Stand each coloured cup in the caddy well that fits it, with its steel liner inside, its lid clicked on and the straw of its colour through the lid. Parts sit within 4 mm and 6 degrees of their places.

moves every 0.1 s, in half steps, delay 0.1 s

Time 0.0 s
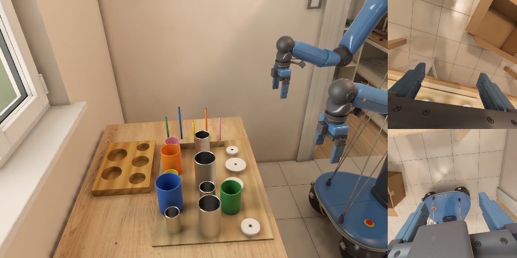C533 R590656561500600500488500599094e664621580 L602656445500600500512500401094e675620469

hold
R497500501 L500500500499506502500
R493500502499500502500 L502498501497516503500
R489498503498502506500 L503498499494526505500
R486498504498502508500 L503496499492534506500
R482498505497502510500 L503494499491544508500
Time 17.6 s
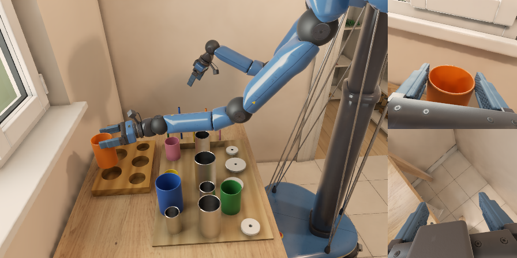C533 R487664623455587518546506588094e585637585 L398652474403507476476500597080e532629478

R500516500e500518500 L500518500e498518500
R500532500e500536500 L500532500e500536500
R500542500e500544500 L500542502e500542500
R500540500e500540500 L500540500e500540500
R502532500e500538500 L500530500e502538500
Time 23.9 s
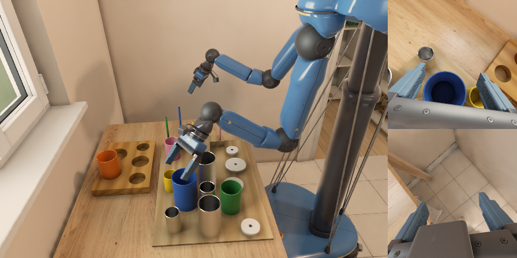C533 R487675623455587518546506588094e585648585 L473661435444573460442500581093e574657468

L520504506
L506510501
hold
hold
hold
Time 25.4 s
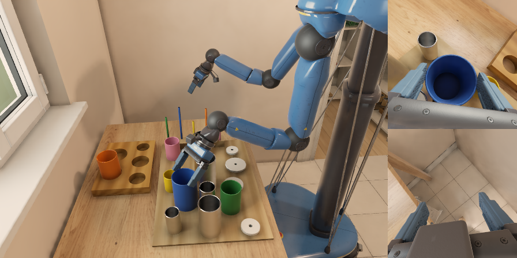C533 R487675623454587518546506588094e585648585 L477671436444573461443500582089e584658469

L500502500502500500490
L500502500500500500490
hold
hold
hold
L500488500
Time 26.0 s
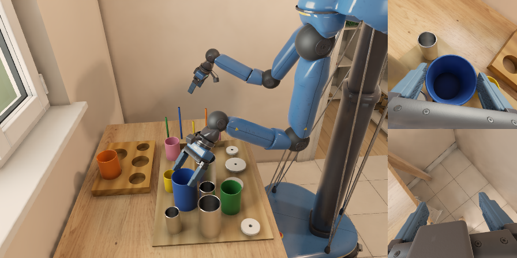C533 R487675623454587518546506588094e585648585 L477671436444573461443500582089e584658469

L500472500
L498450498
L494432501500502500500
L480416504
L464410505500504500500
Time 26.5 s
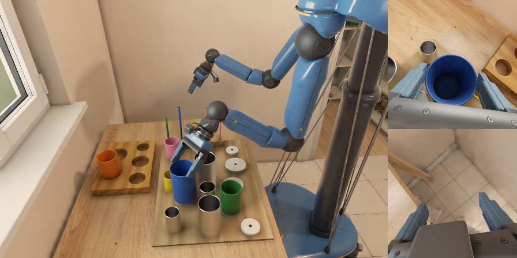C533 R487675623454587518546506588094e585648585 L476659436444573461443500582089e579658469

L439426511500508500500
L417452522500512500500
L407480536500516502500
L410502552500518502500
L419510568500520502500
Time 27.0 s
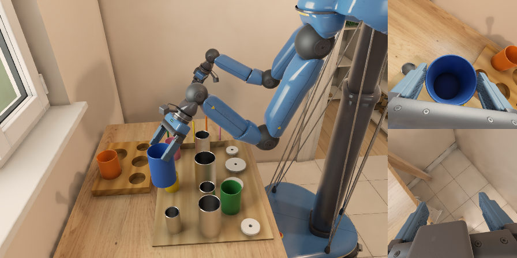C533 R487675623455587518546506588094e585648585 L456646443440573467452500588089e555653467

L430510580500522502500
L437510589500522500500
L444510594500522500500
L447516596500522502500
L447520596500522502500
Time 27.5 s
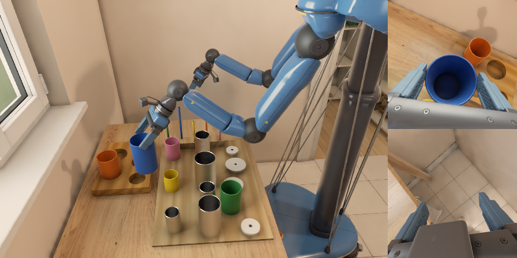C533 R487675623455587518546506588094e585648585 L437649466435573480471500596089e544648472

L444524592500522500500
L441526588500520500500
L436524583500516502500
L429520578502514502500
L422512570502512500500
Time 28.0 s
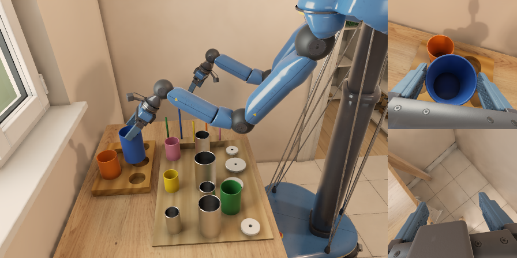C533 R487675623455587518546506588094e585648585 L420655490432573491488500599089e535642479

L418504560500510500500
L421500547500508502500
L434502537500506502500
L452510525
L468518514
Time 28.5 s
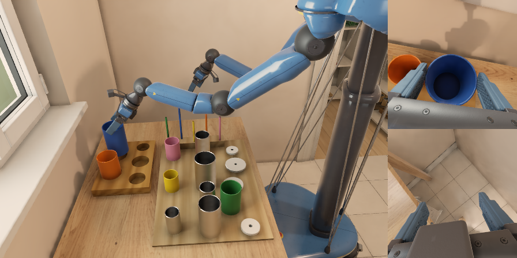C533 R487675623455587518546506588094e585648585 L398658504432573497495500600089e516623487

L483520505
L494516501
L500506500500502500500
L502502500
hold
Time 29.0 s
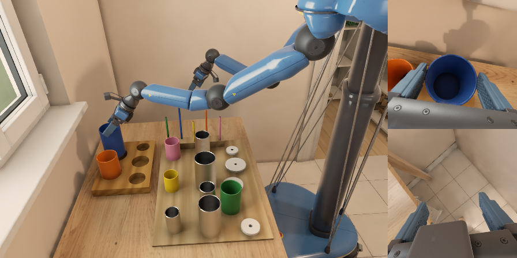C533 R487675623455587518546506588094e585648585 L396661505432573497496500600089e513620488

hold
L502506500
L502514500
L502518500
L502518500
L502522500
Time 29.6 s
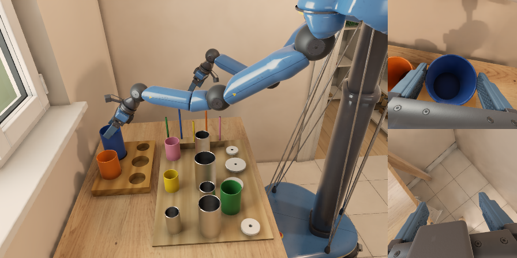C533 R487675623455587518546506588094e585648585 L396664505432573497496500600089e514620488

L500526500
L500522500
L500516500
L500510500
L500506500
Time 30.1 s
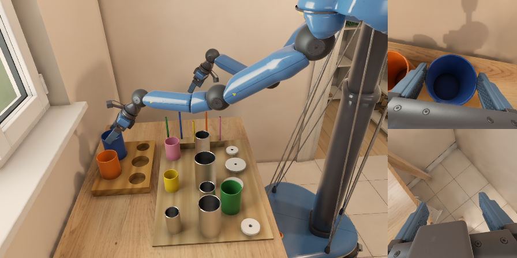C533 R487675623455587518546506588094e585648585 L396670505432573497496500600089e513620488

L500502500500500502500
hold
hold
hold
L500502500502500500510
hold
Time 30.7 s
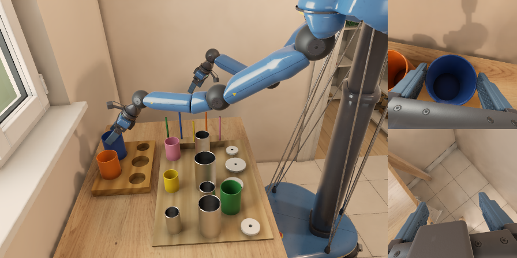C533 R487675623454587518546506588094e585648585 L396671505431573497496500600089e513620487

L500502500500500500500
hold
hold
hold
L500488500
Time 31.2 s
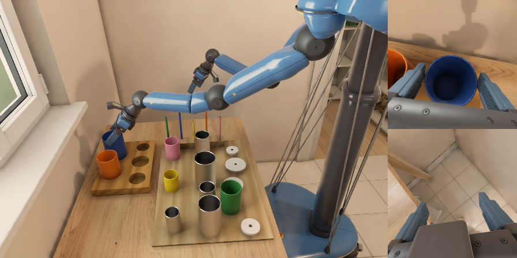C533 R487675623455587518546506588094e585648585 L396671505432573497496500600094e513620488

L500468500
L512462498
L534468496
L560488495500500498500
L584514492499502496500
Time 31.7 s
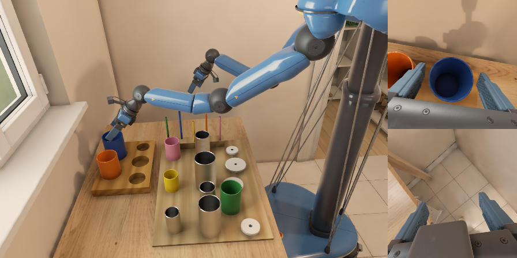C533 R487675623455587518546506588094e585648585 L399665505432573498496500600094e517625487

L598526492499502496486
L602522493501502496500
L604516491501502496500
L603516487499502496500
L603518487499502496500
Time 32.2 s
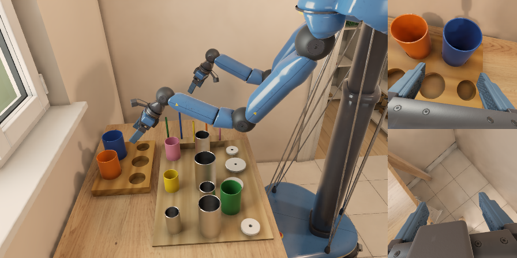C533 R487675623455587518546506588094e585648585 L426669503434575499498499600090e539644482

L604516493499502496500
L596512504499504496500
L581506517499508496500
L562502525500508498500
L546504526500508498500
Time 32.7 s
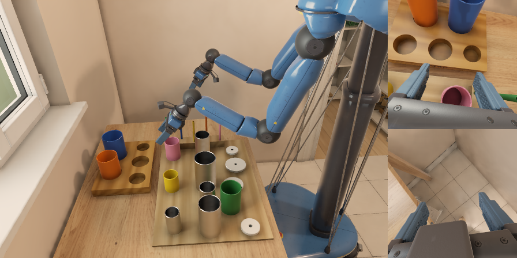C533 R487675623454587518546506588094e585648585 L452672503436577501502500600080e561654478

L530508521500506498500
L517510513
L507508507
hold
hold
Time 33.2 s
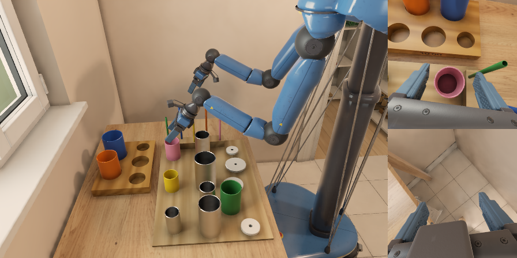C533 R487675623455587518546506588094e585648585 L460674507437578504506500600080e567656477

hold
L502512498500502500500
L504524497
L504528499
L502526500
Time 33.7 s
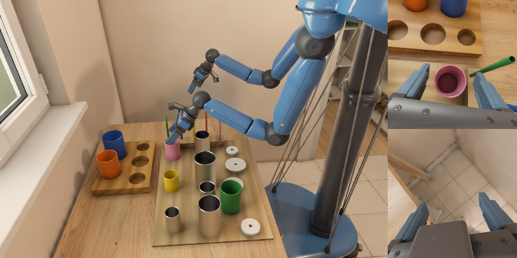C533 R487675623455587518546506588094e585648585 L460677507437578504507500600080e568656477

L502524500
L500520500500500500460
L500514500500500500460
L500510500500500500460
hold
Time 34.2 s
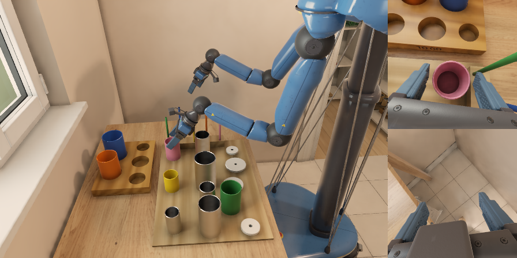C533 R487675623455587518546506588094e585648585 L460683507437578504507500600080e569656476

hold
L500498500500500500460
L500498500500500500490
L500498500500500500490
L502498500500500500490
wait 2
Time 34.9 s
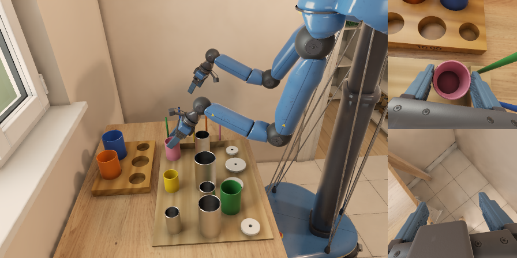C533 R487675623455587518546506588094e585648585 L460683507437578504507500600065e569656476

L500500500
L500498500
L500486498
L497472494500498500500
L488460480500494500500
L478454461500488500500
L462460440500482500500
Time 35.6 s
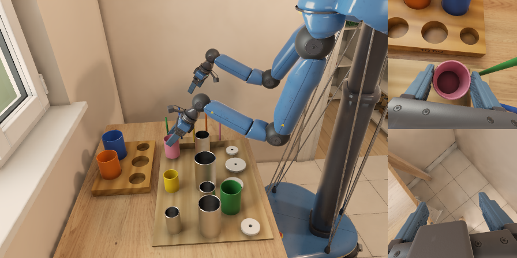C533 R487675623454587518546506588094e585648585 L459678505437578503505500600065e568656476

L445466425500478500500
L436474420500476500500
L432484419500476500500
L430496422500476500500
L431504424500478500500
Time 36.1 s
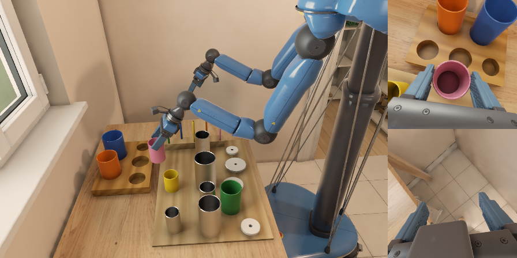C533 R487675623454587518546506588094e585648585 L444670485438578491485500599065e554652476

L438504432498482500500
L448504443498486502500
L461504454500488502500
L473504466500492500500
L484506481500496500500
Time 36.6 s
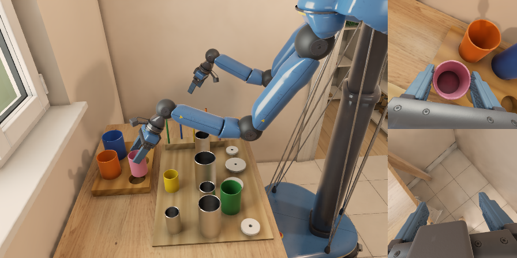C533 R487675623455587518546506588094e585648585 L427671467441578480468500595065e539645473

L493510493
L498506498
hold
hold
L502500500
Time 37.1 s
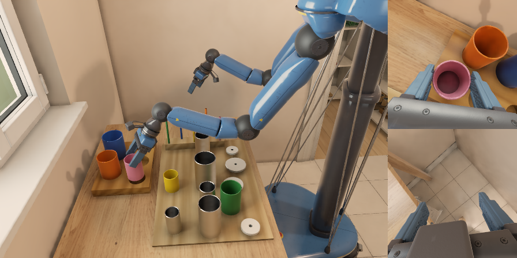C533 R487675623455587518546506588094e585648585 L426673465441578479467500594065e538645472

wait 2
L500506500
L500514500498500500500
L502518500
L502518500
L500522500
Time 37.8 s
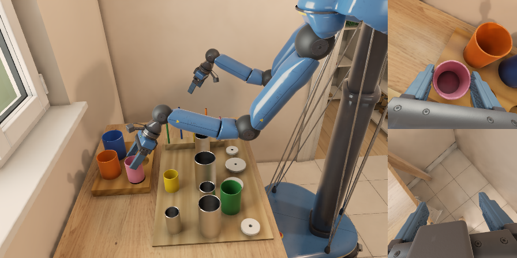C533 R487675623455587518546506588094e585648585 L426676465441578479467500594065e539645472

L500528500
L500524500
L500518500
L500512500
L500504500
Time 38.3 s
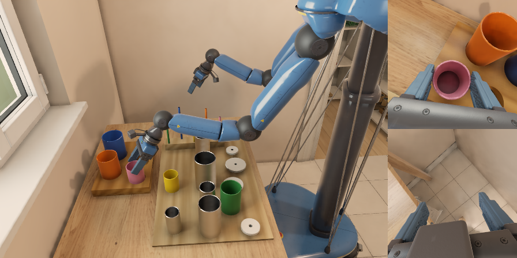C533 R487675623455587518546506588094e585648585 L426682465441578479467500594065e540646472

L500502500
hold
hold
L500500500500500500515
hold
hold
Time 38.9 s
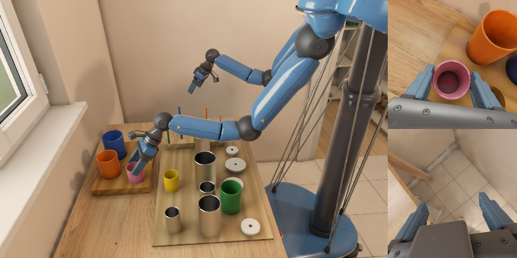C533 R487675623454587518546506588094e585648585 L426683465441578479467500594065e540646472

hold
hold
hold
L500496500
L500480500
L502462500
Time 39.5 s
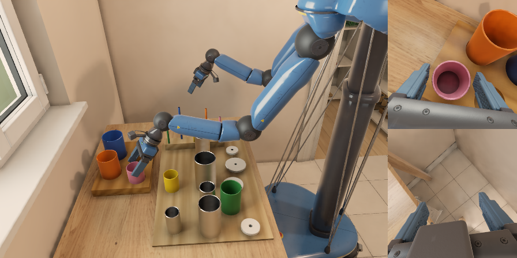C533 R487675623455587518546506588094e585648585 L426682465441578479467500594080e540646472

L514456497502498498500
L531458492503494495500
L558480485504490491500
L583504478506486487492
L595510476505484485500
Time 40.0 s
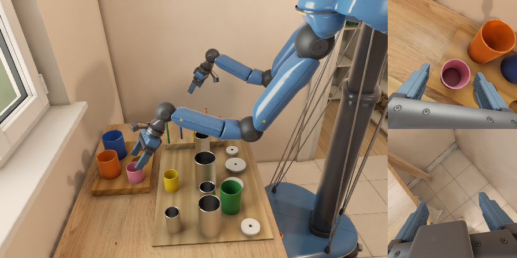C533 R487675623455587518546506588094e585648585 L435674463446581478462500592080e546649471

L595508476507484484500
L585504478508486486500
L572502480506488489500
L552506486502492491500
L537510491501494494500
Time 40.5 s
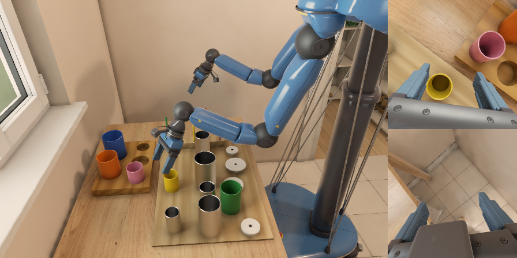C533 R487675623454587518546506588094e585648585 L457675457458588477451499587080e556653470

L519512494
L507514497
L502510500
L500502500502500500500
hold
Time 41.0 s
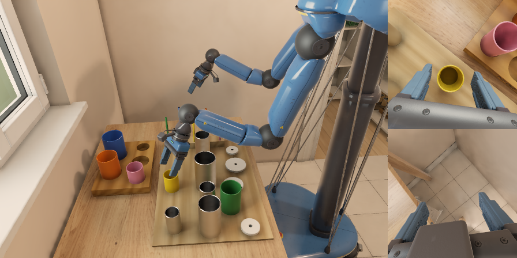C533 R487675623455587518546506588094e585648585 L462678456461589476449500586072e560654470

hold
L500512500
L502524500
L502528500
L500526500498500500500
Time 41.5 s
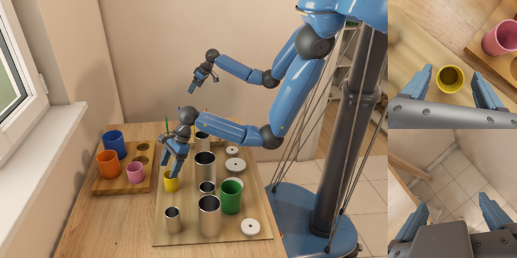C533 R487675623455587518546506588094e585648585 L462681456461589477449500586072e561654469

L500524500
L502520502500500500460
L502514502500500500460
L500508500500500500460
L500504500500500500460
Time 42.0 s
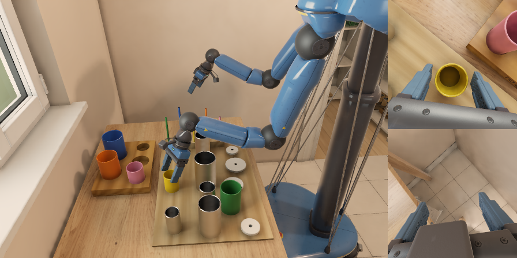C533 R487675623455587518546506588094e585648585 L462687456461589476449500586057e562655470

L500502500500500500490
L500502500500500500490
L500502500502500500490
hold
hold
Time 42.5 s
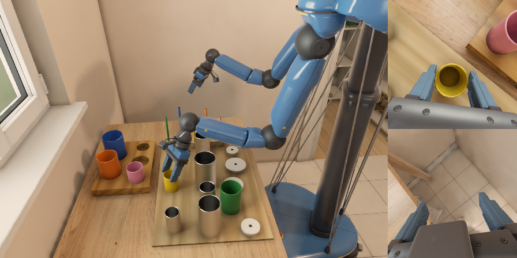C533 R487675623454587518546506588094e585648585 L462687456461589477449500586056e562655470

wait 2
L500490500500500500500
L499476504
L489462518500506500500
L482458536500510500500
L470464559500516500500
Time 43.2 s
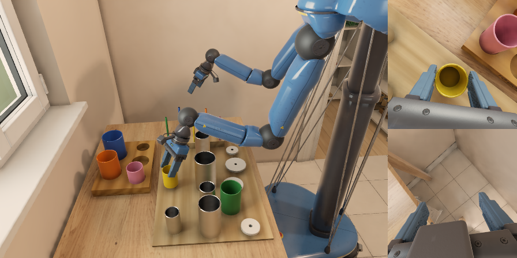C533 R487675623455587518546506588094e585648585 L461681459460589478451500587056e561654470

L458472577500522500500
L451478587500524500500
L449482587500524500500
L447486585502522500500
L447488585502522500500
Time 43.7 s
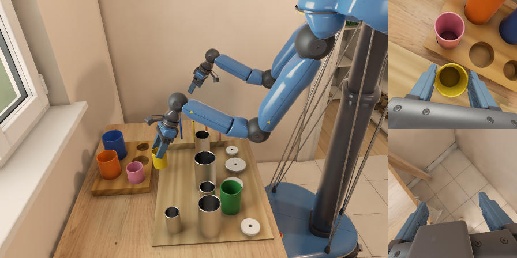C533 R487675623455587518546506588094e585648585 L448675480457589486470501595056e549650475

L447494585500522502500
L445502584500520502500
L445502584502518502500
L446500581502518502500
L453498572500516500500
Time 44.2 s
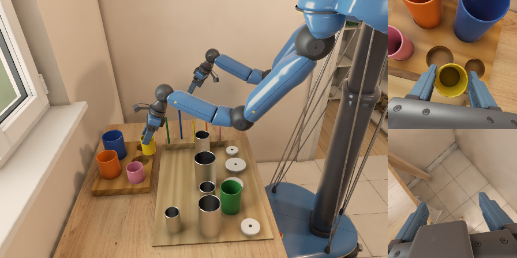C533 R487675623455587518546506588094e585648585 L431674506455589496490500600056e533639486

L461498562500512500500
L470500546500508502500
L480506532500506502500
L489510518
L495510507502502500500
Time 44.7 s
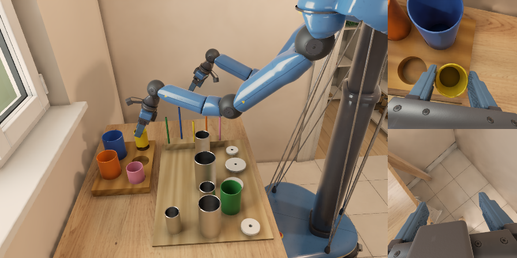C533 R487675623455587518546506588094e585648585 L424676518454589499498500600056e525632492

L498506500
hold
hold
hold
L502506500
L502514500498500500500
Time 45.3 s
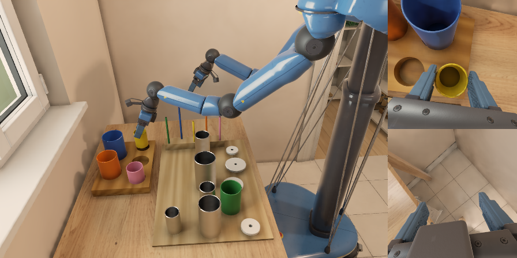C533 R487675623455587518546506588094e585648585 L423677518454589500498500600056e525632491

L500518500
L500520500
L500522500
L500528500
L500522500
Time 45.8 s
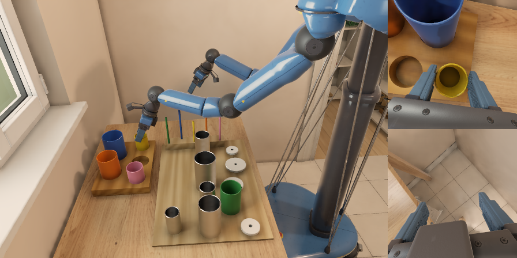C533 R487675623454587518546506588094e585648585 L423684518454589499498501600056e525632492

L500518500
L500512500
L500506500
hold
hold
L500500500500500500515
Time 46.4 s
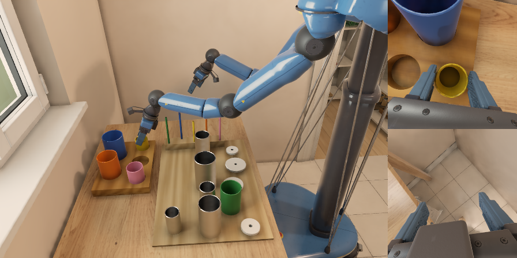C533 R487675623454587518546506588094e585648585 L423687518454589499498501600056e525632492

hold
hold
hold
hold
hold
L502490500
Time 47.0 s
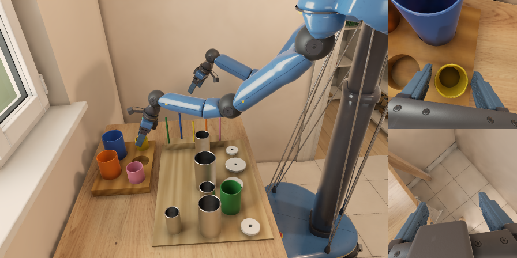C533 R487675623455587518546506588094e585648585 L423687518454589499498501600071e525632492

L502470500
L505454495500498502500
L515446483500494502500
L534450465501490504500
L553456447499484506500
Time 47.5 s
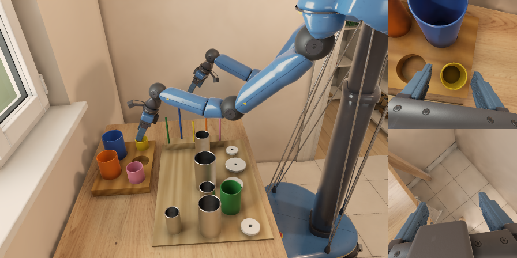C533 R487675623455587518546506588094e585648585 L426676516453588498495500600071e527634491

L567464436498480509522
L575468433498478509500
L577472435498476509500
L578474437498474511500
L580476436496474511500
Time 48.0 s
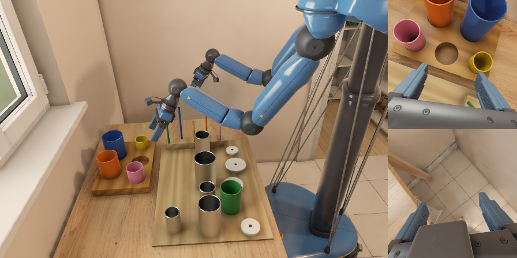C533 R487675623455587518546506588094e585648585 L448666497446583485473500596093e549649482

L580478438494472511500
L582480438494470511500
L583484435494470511500
L583486435494470509500
L583488433494468509500
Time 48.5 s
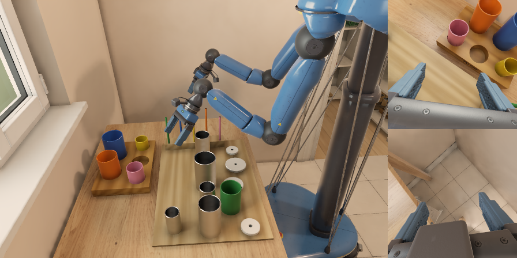C533 R487675623454587518546506588094e585648585 L471661480444576467449500586093e568656476

L583490433493466507500
L583488433491466508500
L578486437491468508500
L569488444495472505500
L555494455496478503500
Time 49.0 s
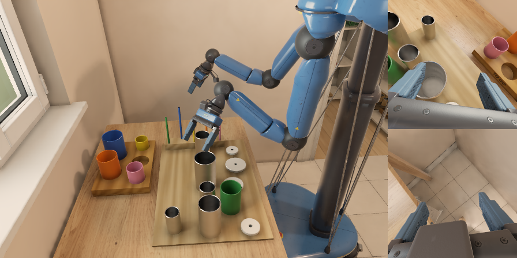C533 R487675623454587518546506588094e585648585 L490657464450570449428499569093e582658471

L540502466496482501500
L526508477496486501500
L514512487
L505510495
hold
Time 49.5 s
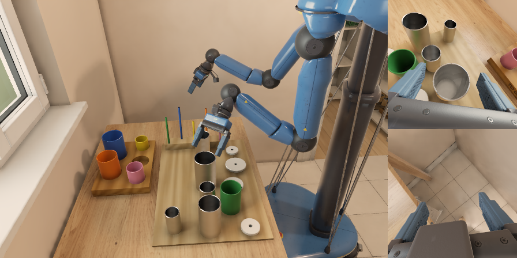C533 R487675623455587518546506588094e585648585 L499659457456568442420500560093e590658468

hold
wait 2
L494512499
L487524498
L492526500
L498524500
